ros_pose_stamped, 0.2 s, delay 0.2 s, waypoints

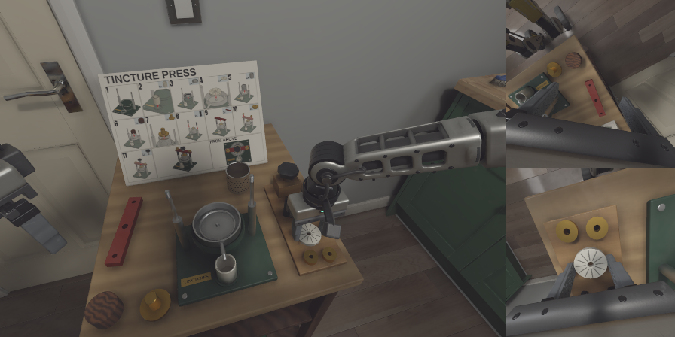R 390 -227 827, 0 0 -100, -1 100 0, 55. L 399 234 1017, 0 0 -100, 69 72 0, 107. Base. Camera 120 -21 1315, 71 -19 -68, -26 -97 0
right_pose: {position: {x: 0.3897, y: -0.2270, z: 0.8275}, orientation: {x: 0.003, y: -1.000, z: 0.002, w: 0.001}}
right_gripper: {position: 0.0552}
left_pose: {position: {x: 0.3986, y: 0.2343, z: 1.0170}, orientation: {x: -0.375, y: -0.927, z: -0.001, w: 0.001}}
left_gripper: {position: 0.1074}
base: {forward: 0.0000, left: 0.0000, turn_left: 0.000}

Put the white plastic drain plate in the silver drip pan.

right_pose: {position: {x: 0.3905, y: -0.2272, z: 0.8465}, orientation: {x: 0.000, y: -1.000, z: -0.001, w: 0.000}}
right_gripper: {position: 0.0452}
left_pose: {position: {x: 0.3986, y: 0.2343, z: 1.0170}, orientation: {x: -0.381, y: -0.925, z: 0.003, w: 0.001}}
left_gripper: {position: 0.1069}
base: {forward: -0.0006, left: 0.0000, turn_left: 0.000}
